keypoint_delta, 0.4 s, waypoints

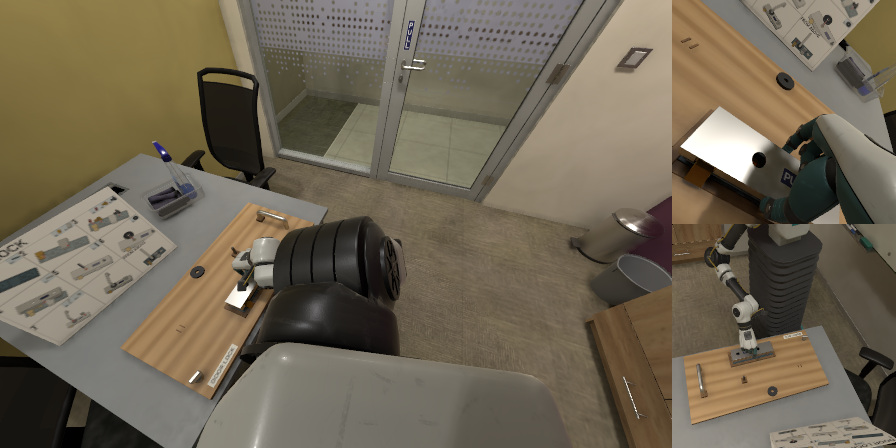R -293 730 360, -1 100 0, -93 -1 36, 37, tips 16 10 124, 15 79 125, 7 45 63, -10 43 56, -22 42 51. Base. Head -83 51. Camera 796, 0 78 63, 100 0 0

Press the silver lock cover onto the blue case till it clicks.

R500510500486500506515500494t500522497i502479496m500500500r500500500l500500500
